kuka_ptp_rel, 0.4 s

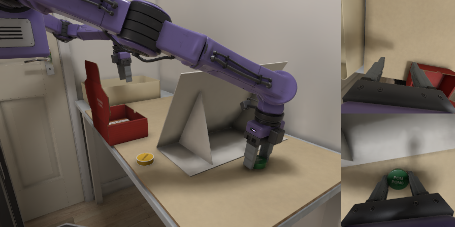R joints 63 38 93 24 80 80 -133, 572 -486 786, -1 14 -99, 100 1 -1, 53. L joints 66 53 101 117 36 105 30, 451 181 942, 9 1 -100, 1 -100 0, 70. Torso joints 827. Base. Camera 84 -839 1112, 49 81 -31, 85 -52 -2

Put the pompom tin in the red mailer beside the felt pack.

R: PTP_REL {A1 6.54, A2 16.17, A3 0.56, A4 19.20, A5 -5.83, A6 8.52, A7 1.55}
R: GRIP(51.6)
L: PTP_REL {A1 -0.07, A2 0.00, A3 0.00, A4 -0.13, A5 0.04, A6 -0.12, A7 -0.06}
